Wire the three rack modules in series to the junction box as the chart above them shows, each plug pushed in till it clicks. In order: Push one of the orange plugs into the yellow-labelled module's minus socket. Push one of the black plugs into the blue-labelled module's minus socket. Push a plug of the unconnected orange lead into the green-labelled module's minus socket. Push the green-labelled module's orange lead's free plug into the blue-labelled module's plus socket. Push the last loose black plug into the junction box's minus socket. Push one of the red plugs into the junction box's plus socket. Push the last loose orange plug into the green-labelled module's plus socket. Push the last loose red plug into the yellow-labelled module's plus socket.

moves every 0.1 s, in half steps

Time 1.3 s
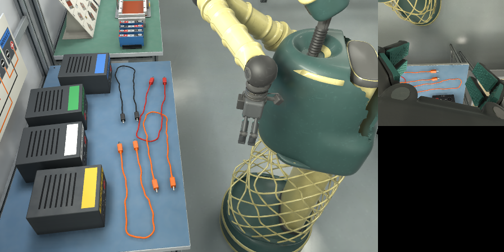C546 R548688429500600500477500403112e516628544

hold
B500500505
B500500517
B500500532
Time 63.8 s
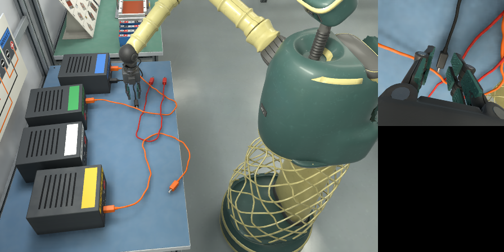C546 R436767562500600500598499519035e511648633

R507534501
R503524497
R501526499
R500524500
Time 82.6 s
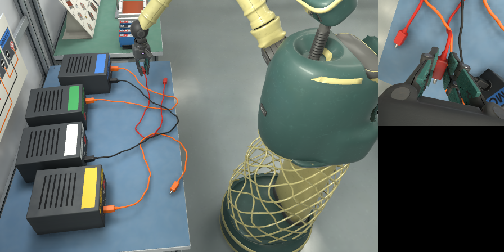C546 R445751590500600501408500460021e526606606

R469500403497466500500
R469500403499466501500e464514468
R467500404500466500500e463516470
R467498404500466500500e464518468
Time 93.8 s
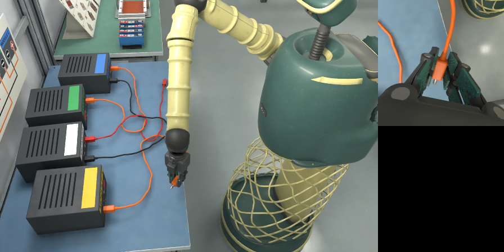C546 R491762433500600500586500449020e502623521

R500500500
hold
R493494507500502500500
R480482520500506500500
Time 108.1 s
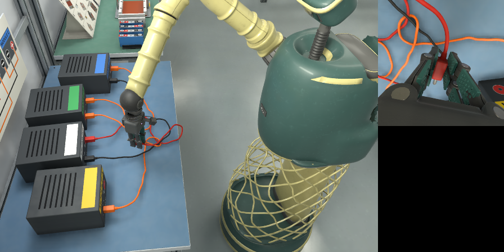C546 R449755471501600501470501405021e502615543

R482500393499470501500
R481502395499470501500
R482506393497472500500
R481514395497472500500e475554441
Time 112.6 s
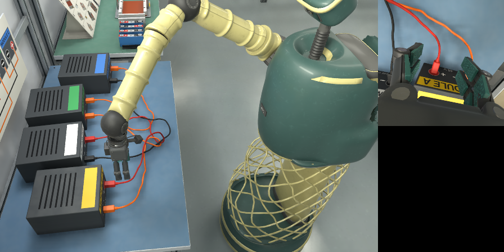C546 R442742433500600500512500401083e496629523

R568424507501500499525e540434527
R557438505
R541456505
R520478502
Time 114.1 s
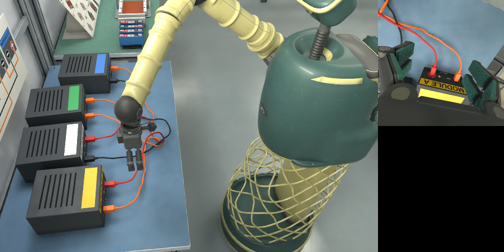C546 R453730434500600500512500401100e504617528

done
